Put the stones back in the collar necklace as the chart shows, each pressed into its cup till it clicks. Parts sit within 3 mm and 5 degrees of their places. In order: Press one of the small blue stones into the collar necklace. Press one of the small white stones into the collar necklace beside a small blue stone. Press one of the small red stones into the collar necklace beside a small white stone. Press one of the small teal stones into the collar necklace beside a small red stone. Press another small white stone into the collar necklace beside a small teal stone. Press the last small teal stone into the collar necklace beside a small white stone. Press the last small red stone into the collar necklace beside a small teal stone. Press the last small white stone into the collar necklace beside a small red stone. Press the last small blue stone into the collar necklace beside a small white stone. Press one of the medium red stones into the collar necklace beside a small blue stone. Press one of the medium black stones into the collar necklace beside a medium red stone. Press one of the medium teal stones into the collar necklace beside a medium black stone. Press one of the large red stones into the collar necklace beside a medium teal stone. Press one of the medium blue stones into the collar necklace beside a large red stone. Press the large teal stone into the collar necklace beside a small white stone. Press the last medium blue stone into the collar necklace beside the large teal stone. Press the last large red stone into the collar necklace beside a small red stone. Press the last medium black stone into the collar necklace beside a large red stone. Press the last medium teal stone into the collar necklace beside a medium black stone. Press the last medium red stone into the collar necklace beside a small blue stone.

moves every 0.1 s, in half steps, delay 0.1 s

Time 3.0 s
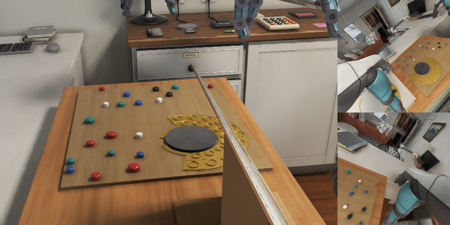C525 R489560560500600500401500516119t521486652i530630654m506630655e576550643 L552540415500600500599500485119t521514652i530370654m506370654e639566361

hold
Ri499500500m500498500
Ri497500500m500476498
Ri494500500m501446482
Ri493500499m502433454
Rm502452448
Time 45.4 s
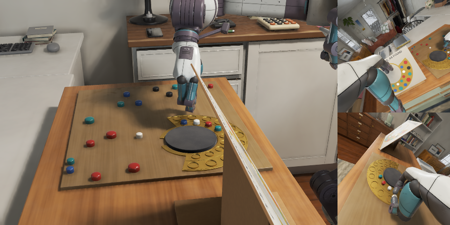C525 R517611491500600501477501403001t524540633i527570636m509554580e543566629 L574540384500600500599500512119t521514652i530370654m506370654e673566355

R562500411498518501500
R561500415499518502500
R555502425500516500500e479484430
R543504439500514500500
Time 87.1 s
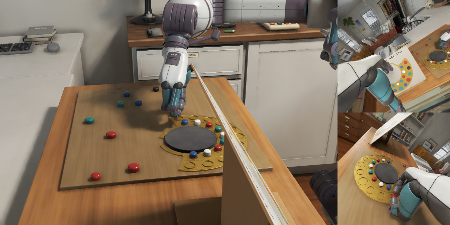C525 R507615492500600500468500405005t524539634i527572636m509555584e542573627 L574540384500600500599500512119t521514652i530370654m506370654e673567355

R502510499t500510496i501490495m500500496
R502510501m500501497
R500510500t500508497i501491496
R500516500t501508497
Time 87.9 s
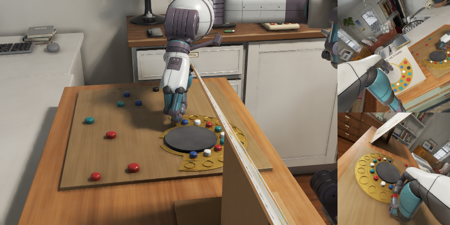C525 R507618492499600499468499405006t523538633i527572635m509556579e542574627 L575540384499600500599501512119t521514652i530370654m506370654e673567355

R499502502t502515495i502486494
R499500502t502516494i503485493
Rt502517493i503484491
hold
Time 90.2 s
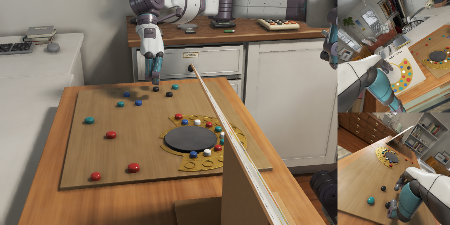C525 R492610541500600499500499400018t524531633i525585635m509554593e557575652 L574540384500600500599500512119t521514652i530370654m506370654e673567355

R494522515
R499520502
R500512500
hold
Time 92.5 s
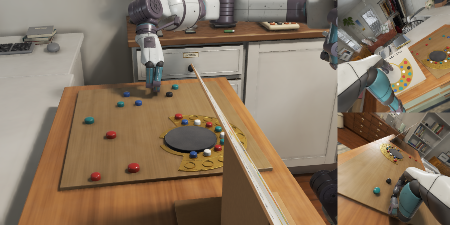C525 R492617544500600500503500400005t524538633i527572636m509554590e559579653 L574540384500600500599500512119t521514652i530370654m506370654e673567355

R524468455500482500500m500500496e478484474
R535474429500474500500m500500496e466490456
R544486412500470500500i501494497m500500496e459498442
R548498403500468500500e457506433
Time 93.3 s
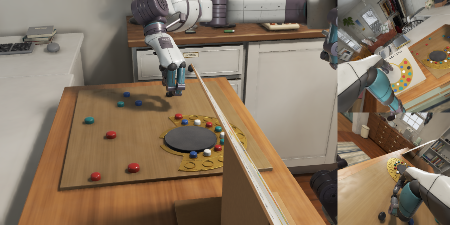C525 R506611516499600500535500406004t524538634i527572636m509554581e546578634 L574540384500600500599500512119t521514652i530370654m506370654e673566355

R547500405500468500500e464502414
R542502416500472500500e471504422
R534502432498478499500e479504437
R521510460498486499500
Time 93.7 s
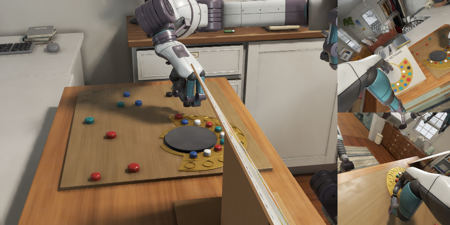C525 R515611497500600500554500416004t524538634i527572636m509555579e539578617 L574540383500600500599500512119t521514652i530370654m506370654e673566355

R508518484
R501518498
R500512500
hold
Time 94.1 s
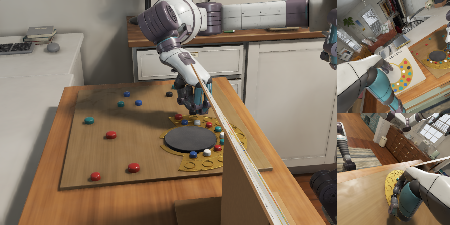C525 R518614492500600500560500420004t524538634i527572636m509555579e538580612 L574540384500600500599500512119t521514652i530370654m506370654e673567355

hold
hold
hold
R499504502t501508497i501492495m500501500
R502508501t502512495i503488493m500501501
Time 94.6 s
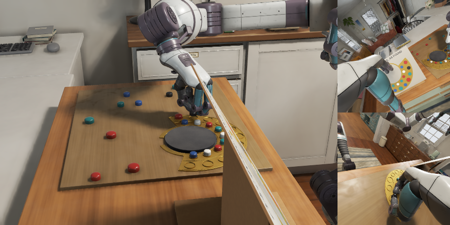C525 R518614492500600500559500420004t524538634i527572636m509555579e538580613 L574540383500600500599500512119t521514652i530370654m506370654e673567355

R502512501t502517493i503484491
R500512500i503484491
R500518500t502518492m500500499
R500524500
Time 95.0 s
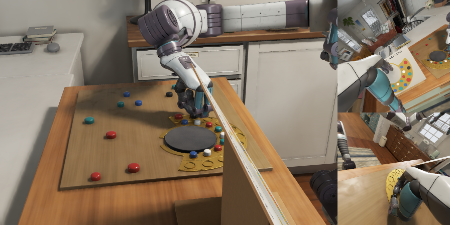C525 R518616492500600500559500420005t524538634i527572636m509556580e538581613 L574540383500600500599500512119t521514652i530370654m506370654e673567355

R500528500
R500528500
R500516500
R500506500
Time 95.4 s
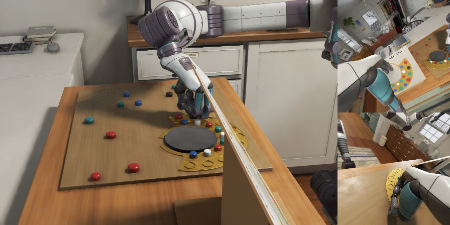C525 R518617492499600499559500420005t524538633i527572636m509556579e538582613 L575540384499600500599501512119t521514652i530370654m506370654e673567355

R500504500
hold
R500504500
hold
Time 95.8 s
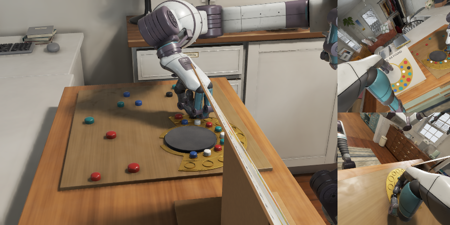C525 R518617492500600500559500420005t524538634i527572636m509556579e538582613 L574540384500600500599500512119t521514652i530370654m506370654e673567355

hold
R500502500t501509497i501491496
R500496500t500499500i500499500e499490502
R500484500i500501500
R499472504t500499500
R495466526500506500500t500498500i500502500
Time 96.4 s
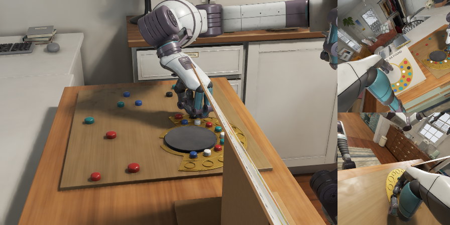C525 R518616492500600500559500420005t524538634i527572637m509556579e538580613 L574540383500600500599500512119t521514652i530370654m506370654e673566355

R491468551500514500500t500496499i499507499m500499506
R484478578500520500500t500493500i499509499m500500507e525486577
R479488596500522500500t501492500i499511499m500500507e535490590
R477496606500522500500t500495500m499500507e541494595
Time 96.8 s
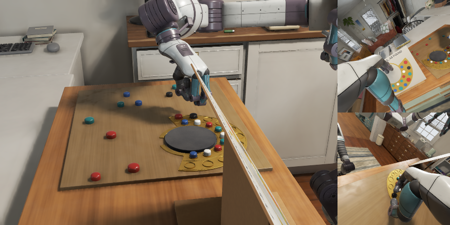C525 R516610501500600500553500415012t524534633i526578636m509555584e540578621 L574540383500600500599500512119t521514652i530370654m506370654e673567355

R479498606500522500500t500499500m499499506e546500593
R479502606501522498500t500502500m500499505e549500589
R477500606501524498500m500500503e552496586
R477502606500524500500e555498582
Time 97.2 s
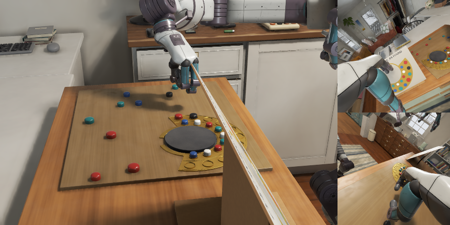C525 R512609522499600500539500408019t524530634i526585635m508554591e549577640 L574540384499600500599500512119t521514652i530370654m506370654e673567355

R479502604500522500500e557498577
R481504590500520500500e550498563
R486508571501516498500
R491516541
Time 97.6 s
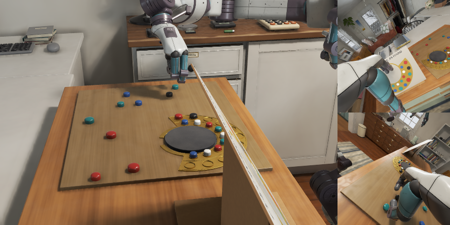C525 R507609543500600499524499403018t524531633i526585635m508555593e560577656 L574540384499600500599501512119t521514652i530370654m506370654e673567355

R495522517502504501500
R498520501
R500512500
R500504500
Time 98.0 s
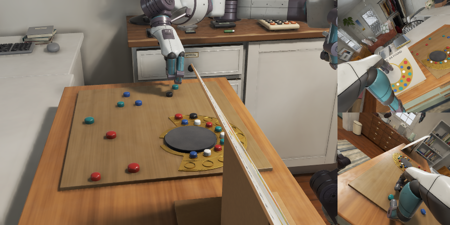C525 R506613548500600500520500402018t524531633i526585635m508555593e564578660 L574540383500600500599500512119t521514652i530370654m506370654e673567355

R500502500
hold
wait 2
R505510495t500503500i500497500
R508520492t500504500i500495500
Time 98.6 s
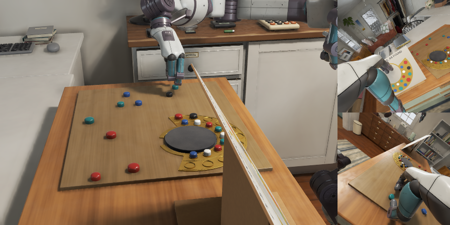C525 R506614548500600500520500402018t524531633i526585635m508555593e564579660 L574540383500600500599500512119t521514652i530370654m506370654e673567355

R508522494
R502516499t500503500i501495500
Ri501495500
Ri501495500
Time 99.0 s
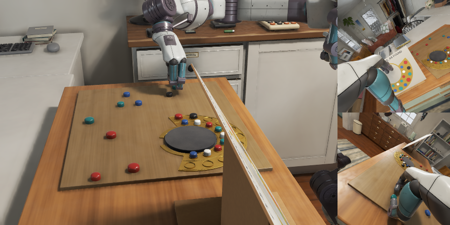C525 R507617547499600500520500402012t524535634i526580635m508555593e564580660 L574540383500600500599500512119t521514652i530370654m506370654e673567355

Rt500502500i500495500
Rt500503500i500495500
Rt500503500i500495500
Rt500504500i501495500
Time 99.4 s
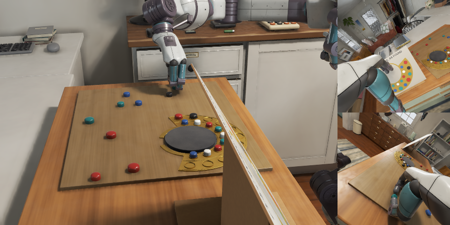C525 R507618547499600500520500402006t524538634i527574635m508555593e564580660 L574540383500600500599500512119t521514652i530370654m506370654e673567355

Rt500500499i500499499
R500500500t500502498i500498498m500500499
R500492500t501504497i501496497m500499496
R501480496t501505498
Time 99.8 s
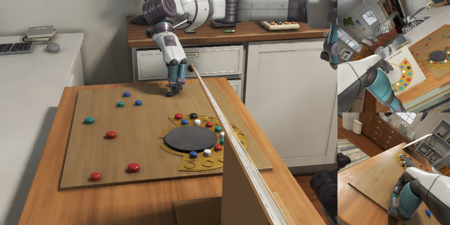C525 R507618547499600500520500402005t524538633i527572635m508555593e564580660 L574540384500600500599500512119t521514652i530370654m506370654e673567355

R508470475500496500500t500506498i501495498m500500496e485484486
R517468449500492500500m500500496e471482470
R525474420500488500500m500500496e459490452
R532488401500486500500i501494497m500500496e450498437
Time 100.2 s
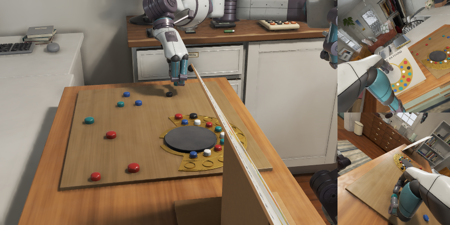C525 R509613542499600500522500403004t524539633i527573636m508554587e561578657 L574540384500600500599500512119t521514652i530370654m506370654e673566355

R537496390500486500500e448502429
R539500390500486500500t501505498m500500496e449502425
R539498390500486500500e452500423
R538500392500486500500m501500496e453500420
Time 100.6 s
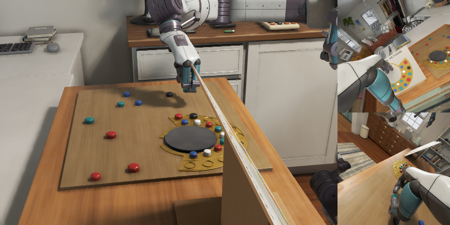C525 R516611522500600500532500405004t524539633i527573636m508554583e551578643 L574540383500600500599500512119t521514652i530370654m506370654e673566355

R537500390498486499500e456500416
R536500394498486499500m500501498e460500415
R532500407498488499500e467500421
R525504426500492500500
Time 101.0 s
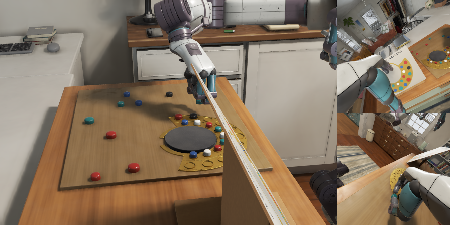C525 R523611500500600500541500409004t524539633i527573636m509554579e542577626 L574540383500600500599500512119t521514652i530370654m506370654e673566355

R515512456499496502500
R507518481498498501500
R501518498
R499510502
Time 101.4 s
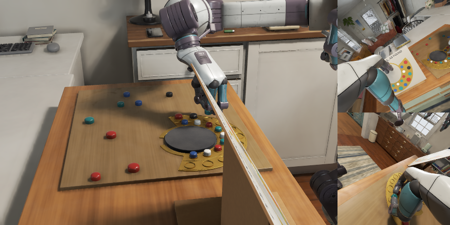C525 R527613489500600500544501410005t524539633i527573636m509555579e539578617 L574540383500600500599500512119t521514652i530370654m506370654e673566355

R500504500
hold
hold
hold
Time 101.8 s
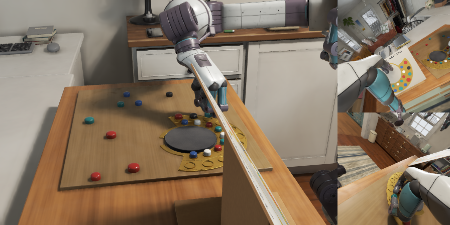C525 R527614489500600500544500410005t524539633i527573636m509555579e539580617 L574540383500600500599500512119t521514652i530370654m506370654e673566355

hold
hold
R499506502t501507498i501493497m500501501
R499510502t501512495i502488494m500500502
R499514502t502516493i503485491m500500501
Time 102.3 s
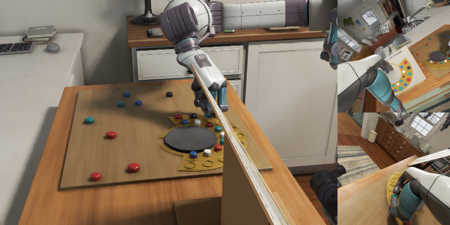C525 R527615489500600500544500410005t524539634i527572636m509555579e539580617 L574540383500600500599500512119t521514652i530370654m506370654e673567355

R498514499
R500518500t502517492i503484491m500501499
R500524500
R500530500
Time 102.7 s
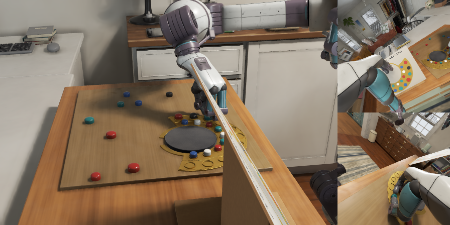C525 R527617489499600499544500410005t524539633i527572636m509556579e539581618 L575540384500600500599500512119t521514652i530370654m506370654e673566355

hold
R498518501e500500500
R498506501
R498504501
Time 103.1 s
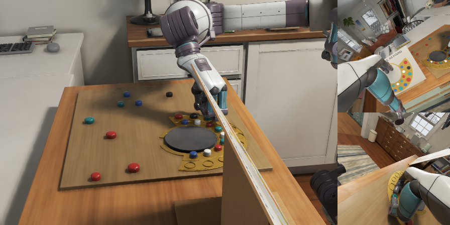C525 R527617489499600500545500410005t524538633i527572635m509556579e539581618 L575540384500600500599500512119t521514652i530370654m506370654e673567355

hold
hold
R498502501t501513495i502488494
R498496499t501504498i501496498
R498484499t500499500i500500499
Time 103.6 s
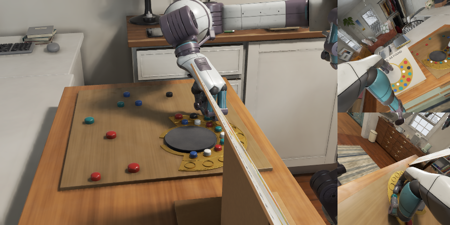C525 R527617489500600500545500410005t524539634i527573636m509556579e539581618 L574540383500600500599500512119t521514652i530370654m506370654e673567355

R494472498i500501500
R473462493500504500500t500498500
R446466484500510500500t500496500i499506500m500499505e489474472
R413476475500516500500t500493501i499509500m500500507e487478463
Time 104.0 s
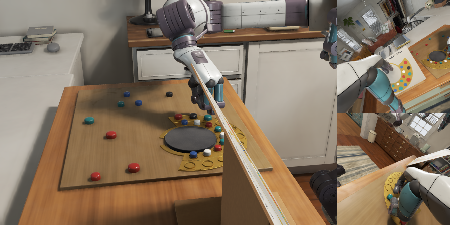C525 R523611489500600500543500410007t524538633i527573636m509556579e539579617 L574540384500600500599500512119t521514652i530370654m506370654e673566355

R393490468500518500500t500491501i499511500m500500507e484482450
R383500465500518500500t500492500i499510500m500500507e484488442
R381500465499518502500t500496499m500499506e484488436
R383498465499520502500t500499499m500499505e486488434
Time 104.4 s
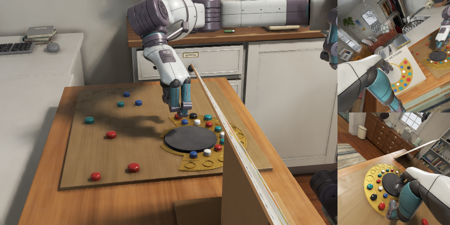C525 R503609482501600500532499405022t524528634i525586636m509555589e536575607 L574540384500600500599500512119t521514652i530370654m506370654e673566355

R383498465501520502500t500501500e488488429
R381500465501520504500t500501500e488486420
R383502465501518504500m500500501e491488415
R398504471499516504500e494484426
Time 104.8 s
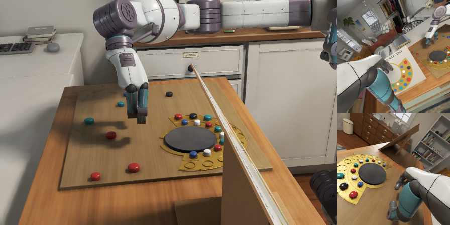C525 R479609476501600500519500402022t524529633i525588635m509555592e533573592 L574540384500600500599500512119t521514652i530370654m506370654e673566355

R421508477499514504500
R452516487
R479520493
R496518499
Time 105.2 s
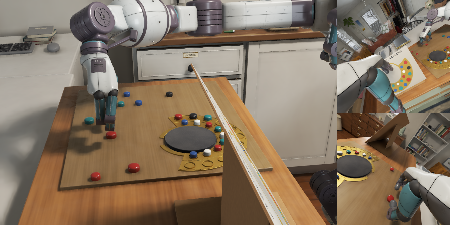C525 R465611472501600500512500401022t524529633i525588635m509555593e532571579 L574540383500600500599500512119t521514652i530370654m506370654e673566355

R500512500
hold
hold
hold
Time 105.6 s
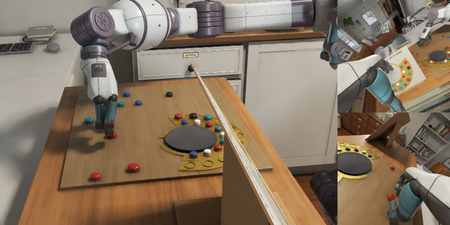C525 R465613472500600500512500401022t524529633i525588635m509555593e532573579 L574540384500600500599500512119t521514652i530370654m506370654e673567355

R503514497t500502500i500498500
R505526495t500505500i500495500
R505528495
R501518498i501495500
Rt500502500i501495500
